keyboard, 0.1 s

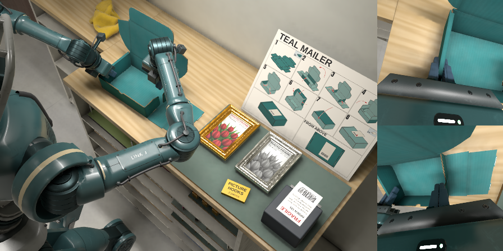R -110 1025 900, -9 98 19, 81 19 -56, 0. L -295 1086 1015, 31 88 37, 77 0 -64, 9. Base. Camera 1124, -1 81 58, 100 1 0

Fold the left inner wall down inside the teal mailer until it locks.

R> d16 f7 s15 k2 q1 z5 L> x7
